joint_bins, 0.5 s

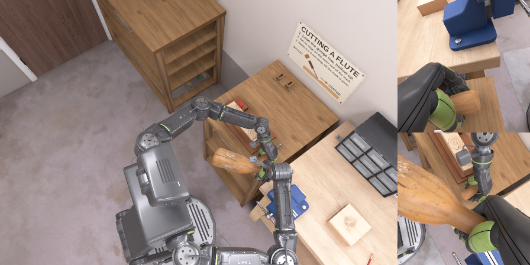R joints 88 27 -76 97 92 -87 29, 433 -35 1071, -40 -14 -90, 64 66 -39, 0, tips 15 47 121, 22 48 125, 5 43 122, -13 47 122, -27 47 109. L joints 71 27 -81 67 101 -59 -23, 538 65 892, -30 -7 -95, -50 86 10, 29, tips -6 -22 121, 21 -65 125, 5 -68 125, -11 -71 122, -27 -69 109. Torso joints 463. Base. Camera 95 -264 2278, 14 39 -91, 93 -38 -2

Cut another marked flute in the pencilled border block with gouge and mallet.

128 128 128 128 128 128 128 0 128 128 129 128 127 127 128 128 128 128 128 128 128 128 128 123 125 129 122 127 131 122 38 127 127 127 128 128 128 128 129 127 127 128 128 129 126 127 128 128 128 128
